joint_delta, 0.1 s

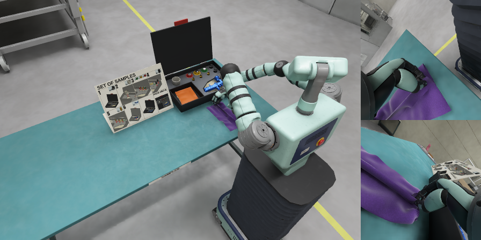R joints 86 27 -113 54 -7 41 73, 559 -7 20, -1 23 -97, 15 96 23, 0, tips 13 37 102, 18 47 104, 3 44 102. L joints 121 12 -139 106 -48 -5 163, 350 -16 21, 0 23 -97, -3 97 23, 0, tips 12 -37 102, 17 -48 104, 4 -47 104. Torso joints 286. Base. Camera -321 802 1180, 57 -34 -75, -52 -85 0

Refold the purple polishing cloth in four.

R526484465501492487541500t502510495i499490496 L470536510513569471405500t503488495i500510496m500502499 B500500500
